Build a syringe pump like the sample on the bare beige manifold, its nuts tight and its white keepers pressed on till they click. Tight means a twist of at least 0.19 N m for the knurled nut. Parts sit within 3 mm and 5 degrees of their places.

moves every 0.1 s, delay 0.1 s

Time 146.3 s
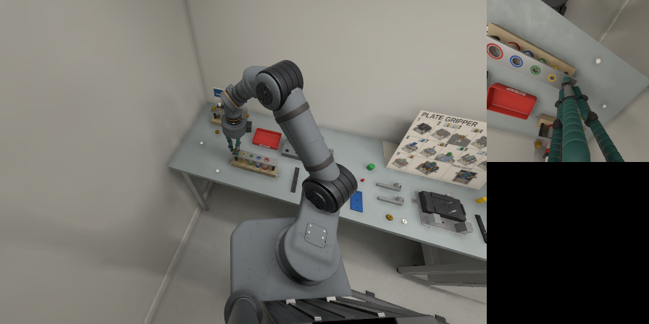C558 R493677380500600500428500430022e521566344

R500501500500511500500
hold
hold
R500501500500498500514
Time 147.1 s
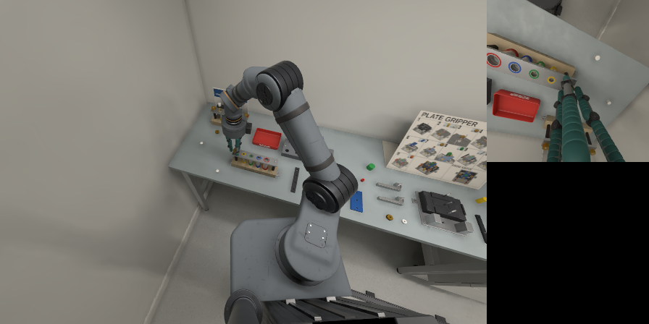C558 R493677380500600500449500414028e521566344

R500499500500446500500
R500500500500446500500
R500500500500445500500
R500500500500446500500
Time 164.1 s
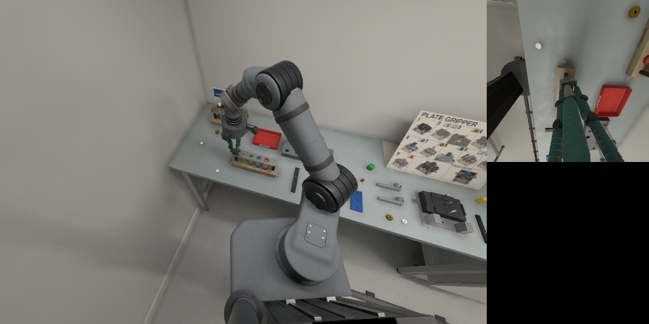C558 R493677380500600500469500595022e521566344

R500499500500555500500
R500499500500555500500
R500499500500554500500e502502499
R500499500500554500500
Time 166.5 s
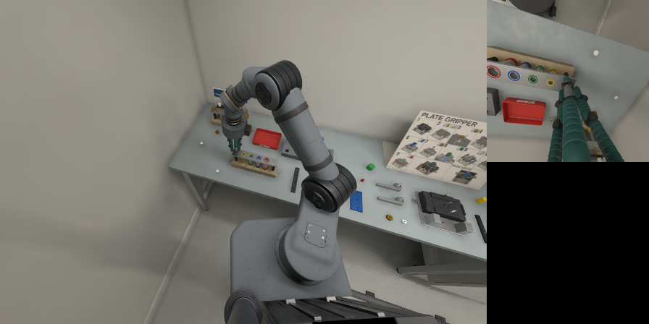C558 R493678380500600500423500437022e521566344

R500499500500494500506
R500499500500476500500
R500500500500456500500
R500500500500447500500
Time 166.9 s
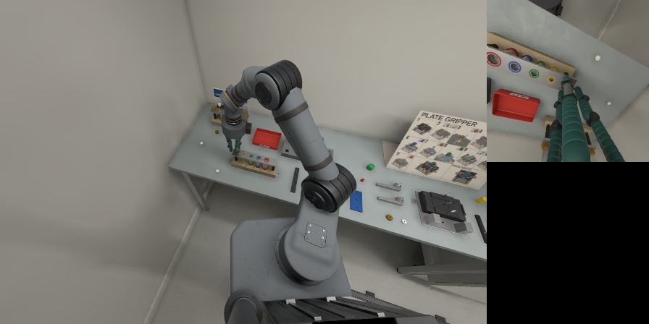C558 R493677380500600500450500413028e521566344

R500500500500446500500
R501500500500446500500e503504499
R501500500500446500500
R501500499500446500500
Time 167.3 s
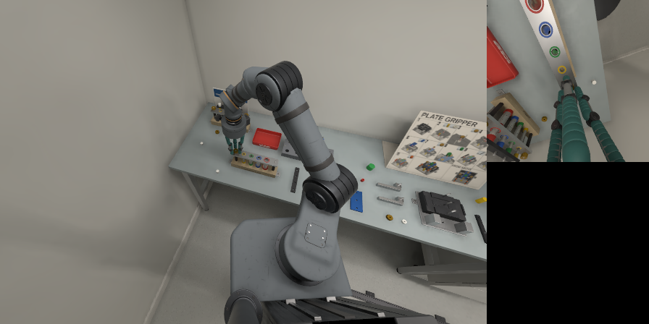C558 R493677380501600500520500402028e521566344

R499500500500446500500
R499501500499445500500
R500500500499446500500
R501500500500446500500
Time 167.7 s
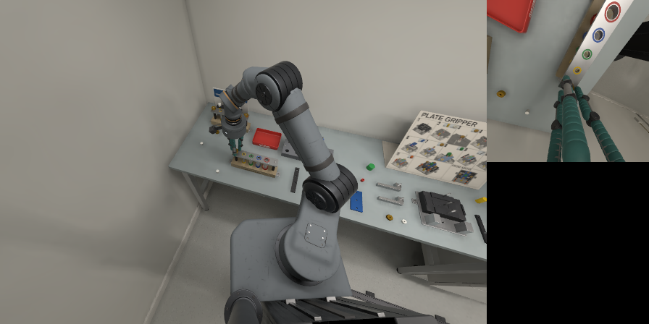C558 R493677380501600500586499449028e521566344

R501500500500446500500
R500500499500446500500
R499500500500446500500
R499500500500446500500
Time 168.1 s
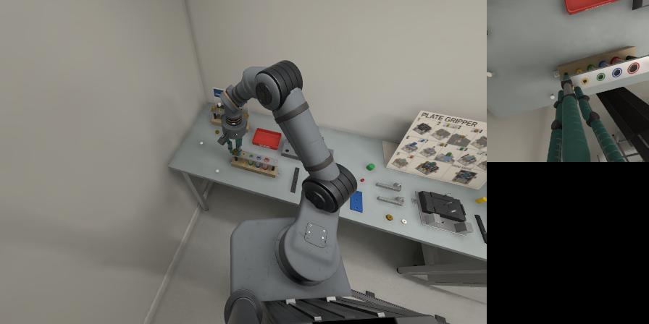C558 R493677380501600500593499538028e521566344

R500500500500446500500
R500500500500446500500
R500500500499446500500
R500500500499446500500e502503500
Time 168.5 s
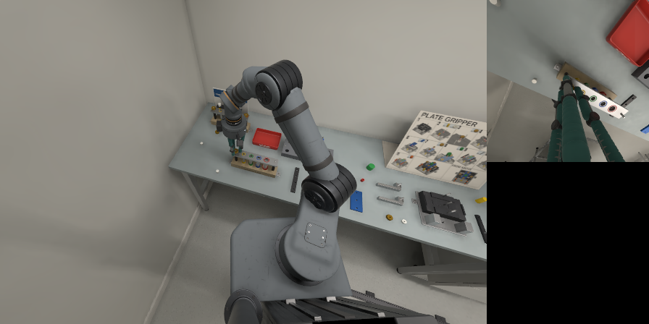C558 R493677380500600500535500594028e521566344

R500500501500446500500
R501500500500446500500
R500500500500446500500
R500501500500446500500
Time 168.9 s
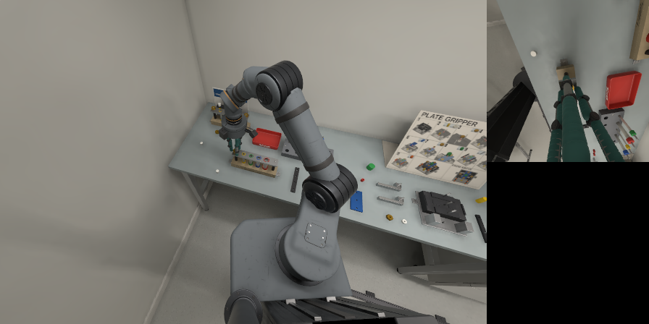C558 R493677380500600500464500593028e521566344

R500500500500446500500
R500500500500446500500
R500500500500446500500
R500500500500446500500
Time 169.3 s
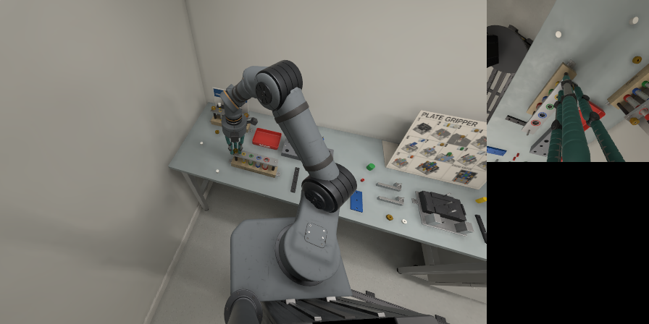C558 R493677380500600499404500527028e521566344

R500500500500450500484
R500500500500468500500
R500500500500491500500
R500500500500520500500
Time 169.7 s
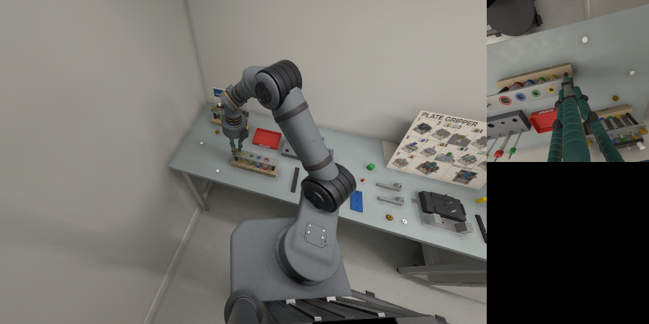C558 R493677380500600499402500478023e521566344

R500500500500544500500e504503498
R500500500500554500500
R500500500500554500500
R500500500500554500500
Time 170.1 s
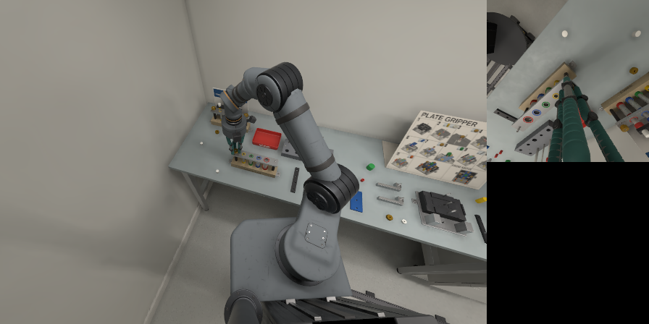C558 R493678380500600500414500550022e521567344

R500500500500554500500
R500500500500555500500
R500500500500555500500
R500500500500555500500
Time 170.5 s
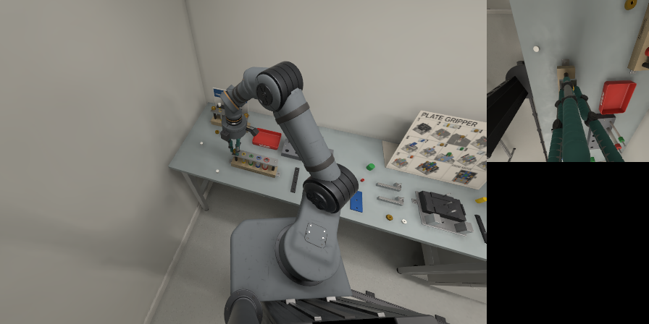C558 R493678380500600500469500595022e521566344

R500500500500554500500
R500499500500554500500
R500499500500554500500
R500499500499555500500
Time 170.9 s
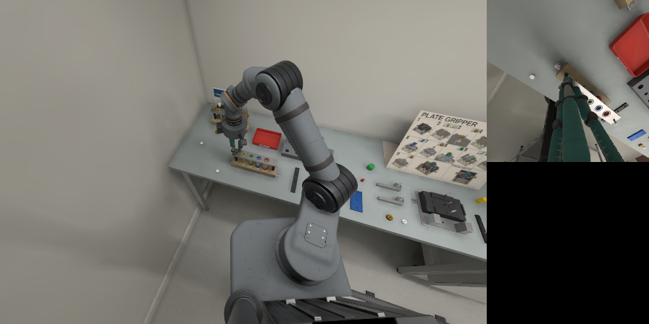C558 R493678380500600500558500581022e521566344

R500499500499554500500
R500499500500554500500e501501499
R500499500500555500500
R500499500500555500500
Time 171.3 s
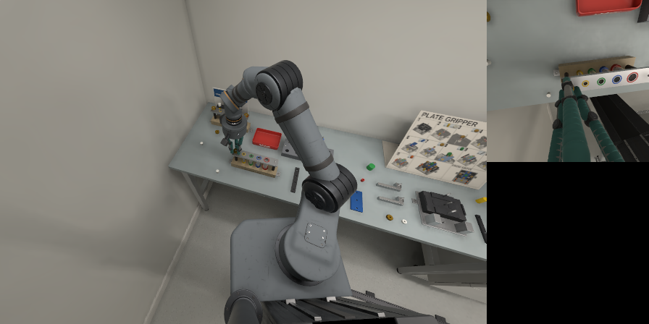C558 R493677380500600500599500511022e521566344

R500499500500554500500
R500499500500554500500
R500499500500555500500
R500499500500555500500e501503500
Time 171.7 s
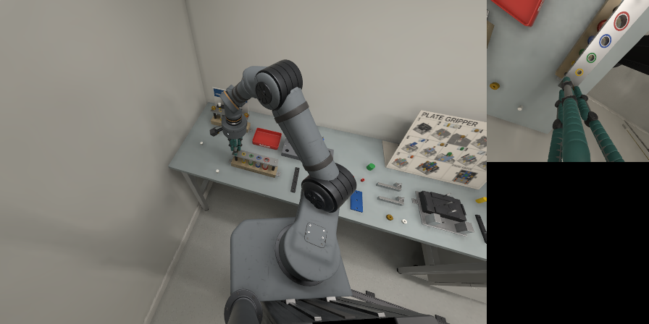C558 R493677380500600500576500435022e521565344

R500499500500555500500
R500499500500556500500
R500499500500557500500
R500499500500557500500
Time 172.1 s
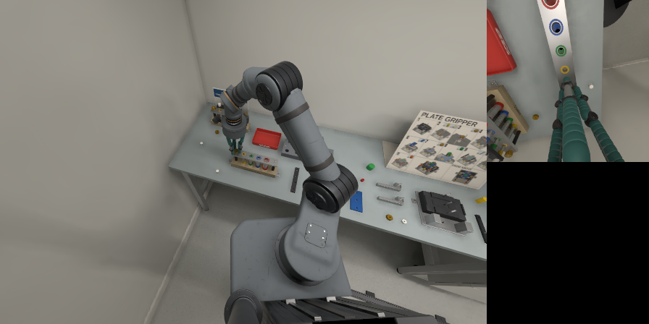C558 R493678380500600500515500401023e521566344

R500499500500556500500
R500499500500557500500
R500500500500553500500
R500500500500532500500
